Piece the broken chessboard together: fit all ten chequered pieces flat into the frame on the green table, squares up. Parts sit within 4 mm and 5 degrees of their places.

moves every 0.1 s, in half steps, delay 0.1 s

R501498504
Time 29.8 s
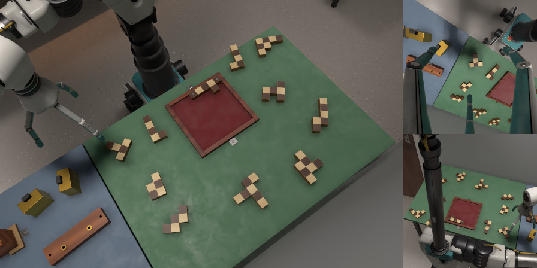C567 R395682333500600500582500558175t500404700i583548700m417548700e319649354

R504498502500498500500
R517502499502494499500
R539510492502484496500
R569520484505472493500e540514464
R601530479504458492500e565516447
R627534477504448492500e583514435
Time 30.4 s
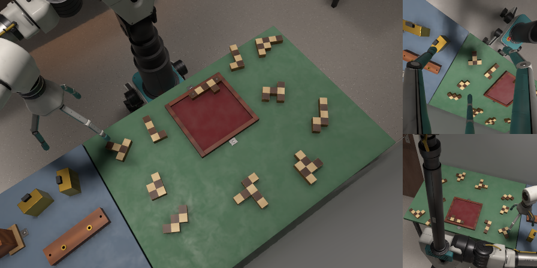C567 R400684332501600502578498563175t500404700i583548700m417548700e322650350

R648536481502438493500e603510427
R659536485499434496500e616498427
R658532491494434499500e621484433
R646528495491438502500e621476443
R626522498490446503500e603470457
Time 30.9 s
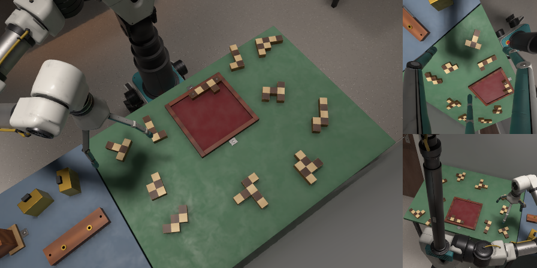C567 R427691328503600505547494588175t500404700i583548700m417548700e343652336

R600516501491456505500e585474469
R568510502492468503500e556480481
R538504503e531488491
hold
R507498502
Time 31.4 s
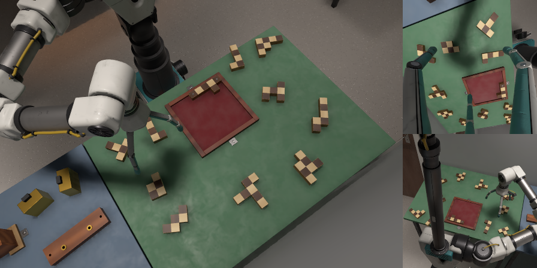C567 R446695327500600501520499598175t500404700i583548700m417548700e361647329

hold
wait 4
R499496506
R501494507
hold
hold
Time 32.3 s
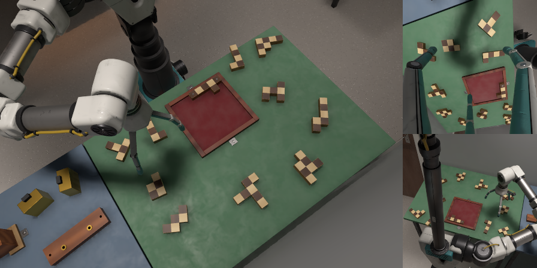C567 R446695327500600500519500598175t500404700i583548700m417548700e361646329

hold
hold
B503505500
B509515500
B518529500
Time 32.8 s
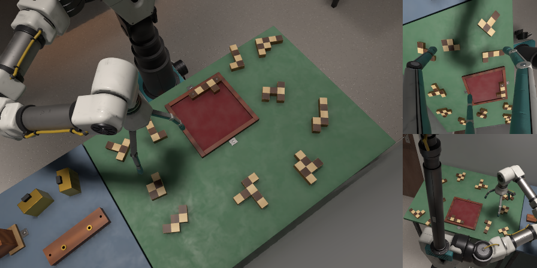C567 R447695327500600500519500598175t500404700i583548700m417548700e362646329

B525540500
B529548500
B530549500
B529545500
B524537500
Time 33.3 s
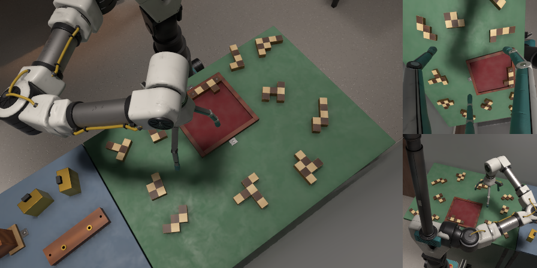C567 R475694330500600500519500598175t500404700i583548700m417548700e388646330

B517526500
B508512500
hold
hold
hold
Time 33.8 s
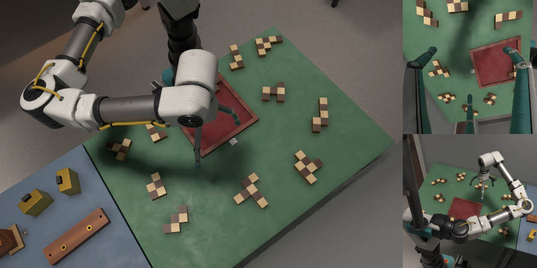C567 R485694330500600500519500598175t500404700i583548700m417548700e399646331

hold
hold
hold
hold
hold
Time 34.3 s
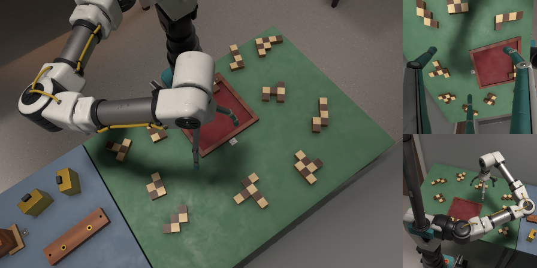C567 R485695329500600500519500598175t500404700i583548700m417548700e400646331

hold
R511502501500482500500t500501500i499499500m501499500
R528508501500462500500t500507500i494497500m506497500
R550518499500432500500t500512500i490494500m510494500
R569526497500406500500t500511500i490495500m510495500
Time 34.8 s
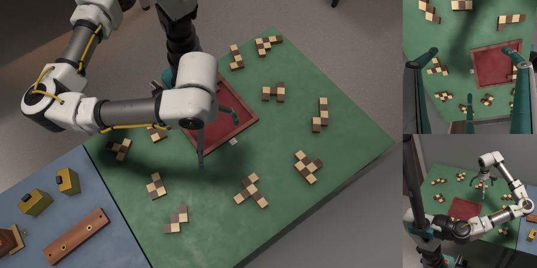C567 R487695329500600500508500600169t500409700i578545700m422545700e401646330

R585532495500384500500t500511500i491495500m509495500
R593536493499370498500t500511500i491495500m509495500
R599538493499362498500t500511500i491494500m509494500
R601540492497358500500t500511500i491494500m509494500
R602538494497358500500t500511500i490494500m509494500e589508496
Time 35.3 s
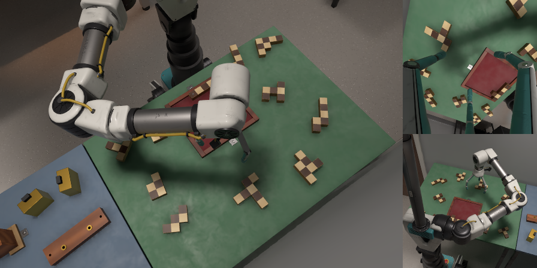C567 R504702327500600501434499575131t500429700i562536700m438536700e416649328

R602540494499356498500t500511500i490495500m510495500
R602538494499356498500t500502500i500501500m500501500
R601538492499356498500t500511500i487492500m514492500
R601540492499356498500t500502500i498499500m502499500
R601540492499356498500t500502500i497498500m503498500
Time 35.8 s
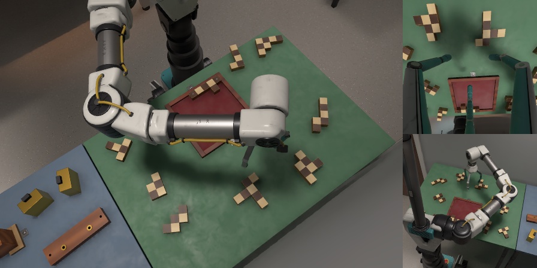C567 R523710325499600501401499488098t500445700i548528700m452528700e434651328

R601540492499356498500
R601540492499356498500
R601538492499356498500
R602538494499356498500
R601538492499356498500
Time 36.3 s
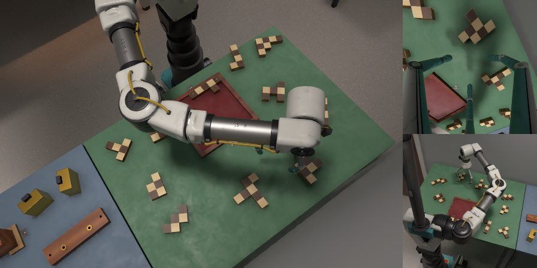C567 R543719323499600501454500411101t500443700i549528700m451529700e453653332

R601538492499358498500
R593536493499368498500
R582532494499384498500
R560524496499412498500
R542514498498438497500
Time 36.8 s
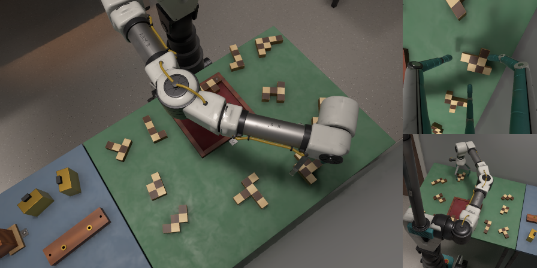C567 R562726321499600501539501408101t500443700i549528700m451529700e473654340

R523508500498464497500
R510506503
hold
hold
hold
